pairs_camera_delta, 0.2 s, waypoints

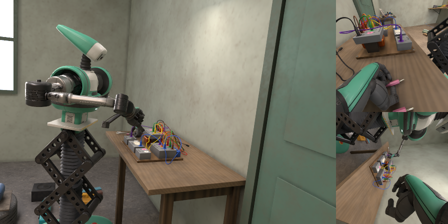R -116 79 1218, 58 67 46, -37 -29 88, 10, tips 17 30 106, 17 65 108, 6 43 74, -10 40 66, -21 39 60. L -275 196 2056, -46 87 -16, -61 -18 78, 10, tips 18 -29 106, 18 -65 107, 7 -44 74, -10 -40 66, -22 -39 60. Base. Camera 545, 9 -98 -16

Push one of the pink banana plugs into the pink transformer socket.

R: position x=+0 y=+1 z=+0 grip=+1 thumb thumb_x=+0 thumb_y=-1 thumb_z=+0 index index_x=+0 index_y=+0 index_z=-1 middle middle_x=+0 middle_y=+0 middle_z=+0 ring ring_x=+0 ring_y=+0 ring_z=-1 little little_x=+0 little_y=+0 little_z=+0 | L: position x=+0 y=+1 z=+0 rotation rx=+0.0 ry=-0.1 rz=+0.0 grip=-8 thumb thumb_x=-1 thumb_y=-5 thumb_z=+0 index index_x=+1 index_y=+8 index_z=+0 middle middle_x=+0 middle_y=+0 middle_z=+0 ring ring_x=+0 ring_y=+0 ring_z=+0 little little_x=+0 little_y=+0 little_z=+0 | base forward=+0 left=+0 turn_left=+0.0
